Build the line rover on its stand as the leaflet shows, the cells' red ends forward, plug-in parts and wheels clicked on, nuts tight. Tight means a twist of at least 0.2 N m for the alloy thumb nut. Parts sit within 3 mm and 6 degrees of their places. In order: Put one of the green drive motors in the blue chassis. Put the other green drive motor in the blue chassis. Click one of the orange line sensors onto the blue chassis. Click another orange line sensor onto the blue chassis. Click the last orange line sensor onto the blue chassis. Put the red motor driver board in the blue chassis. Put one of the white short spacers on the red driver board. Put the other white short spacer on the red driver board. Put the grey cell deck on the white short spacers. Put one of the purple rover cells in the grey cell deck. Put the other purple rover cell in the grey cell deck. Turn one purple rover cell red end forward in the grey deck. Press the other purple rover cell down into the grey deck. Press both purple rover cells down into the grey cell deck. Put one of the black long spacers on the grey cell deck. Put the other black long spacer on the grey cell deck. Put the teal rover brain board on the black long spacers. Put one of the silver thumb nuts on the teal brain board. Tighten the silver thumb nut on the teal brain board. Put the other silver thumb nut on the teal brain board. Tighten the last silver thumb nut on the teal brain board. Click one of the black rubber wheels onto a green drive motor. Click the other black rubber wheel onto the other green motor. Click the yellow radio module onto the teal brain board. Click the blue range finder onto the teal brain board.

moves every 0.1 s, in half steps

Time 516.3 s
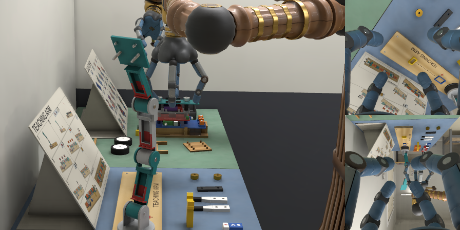C516 R485585780497556417569441458044t500468679i532500679m500532679r468500679e516497750 L505602665501600499599499489096t500563679i553500679m500448679r447500679e525539561

L476520564502528500500t500488500i494500500m500506500r506500500
L472524563500528502500t500487500i496500500m500504500r504500500e465506558
L469526559500528502500t500497499i495500499m500505499r505500499
L464528556502526502500t500491497i485500495m500516495r516500495
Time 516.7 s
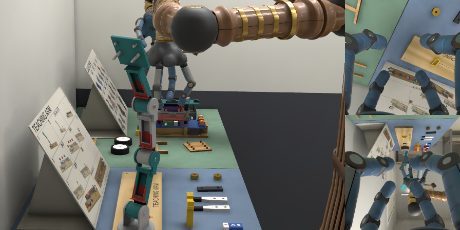C516 R485585780497556417569441458044t500468679i532500679m500532679r468500679e516497750 L499608679501600499595499468079t500552679i546500679m500453679r453500679e517541575

L462532553502526502500t500496500i501500500m500501500r501500500
L459534547500526502500t500493499i495500499m500506499r506500499
L458536543500526502500t500500501i508500502m500493502r493500502
L456538544502526502500e484512550
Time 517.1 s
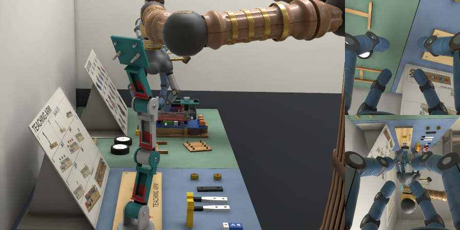C516 R485585780497556417569441458044t500468679i532500679m500532679r468500679e516497750 L489617690501600499586498449070t500546678i543500678m500457678r457500678e512545588

L456538544502526502500e486514550
L455536542501526504500e486518554
L455538542501526504500e488518553
L455538542502526502500e489520557
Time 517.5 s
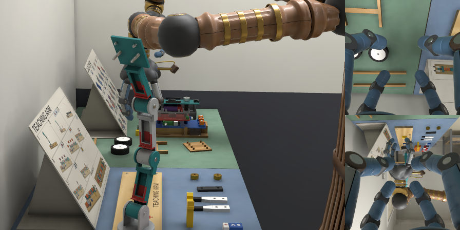C516 R485585780497556417569441458044t500468679i532500679m500532679r468500679e516497750 L479625700501600499574499433074t500547678i547500678m500453678r453500678e509548600

L456538544502526502500e491518557
L457538541500526502500
L457538541501526504500
L457540541503526504500
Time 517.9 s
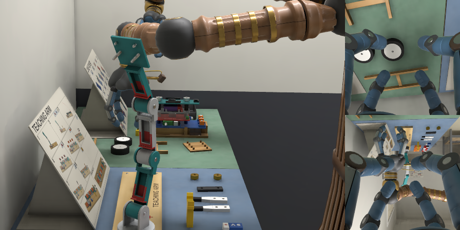C516 R485585780497556417569441458044t500468679i532500679m500532679r468500679e516497750 L469634711501600499559499419074t500547678i547500678m500453678r453500678e508551613

R504498497 L459542539502524502500
L466544531500520502500
L477540519501512504500
L489528508503506504500e502512520
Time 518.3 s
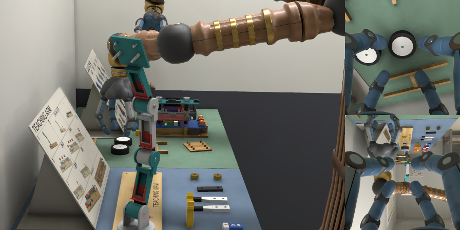C516 R485585780497556417569441458044t500468679i532500679m500532679r468500679e516497750 L462644717501600499548498412074t500547678i547500678m500453678r453500678e508556625

L498512500
hold
hold
hold
